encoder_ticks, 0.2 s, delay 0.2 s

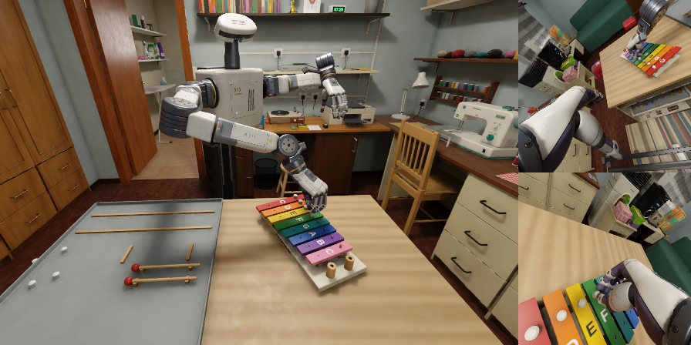R joints 89 40 -107 93 57 -46 56, 641 -157 85, 1 1 -100, 97 24 1, 2, tips 15 37 124, 24 55 125, 6 54 125, -10 40 66, -21 39 59. L joints 97 67 -74 129 -94 75 -144, 450 201 309, 0 0 -100, -88 48 0, 96, tips 15 12 123, 21 -106 124, 4 -106 125, -13 -107 122, -28 -104 102. Torso joints 707. Base. Camera 974 -717 533, -65 62 -45, 69 72 -1
3062,2503,829,3103,2693,1522,2686,2,15,37,124,24,55,125,6,54,125,-10,40,66,-21,39,59,3153,2815,1209,3518,973,2906,406,96,15,12,123,21,-106,124,4,-106,125,-13,-107,122,-28,-104,102,707,0,0,2048

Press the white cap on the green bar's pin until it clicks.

3051,2492,810,3085,2678,1546,2700,0,15,45,122,23,50,124,6,49,124,-10,40,66,-21,39,59,3154,2812,1209,3512,974,2908,404,96,15,12,123,21,-106,124,4,-106,125,-13,-107,122,-28,-104,102,705,0,0,2048
